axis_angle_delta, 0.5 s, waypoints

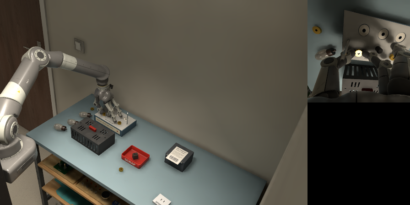R 720 -115 77, -1 -7 -100, -12 -99 7, 18, tips 0 -22 175, 30 98 175, 0 19 177, -30 96 175. Base. Camera -629 -861 1272, 77 25 -58, 37 -93 9

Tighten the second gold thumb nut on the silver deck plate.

position: -0.1 0.1 -0.1; rotation: 0.00 0.00 -1.00 26.1; gripper: 0.4; thumb: 0.0 0.9 -0.3; index: 0.0 -0.4 0.2; middle: 0.0 -1.3 -0.5; ring: 0.0 0.0 0.0
base: 0.0 0.0 0.0
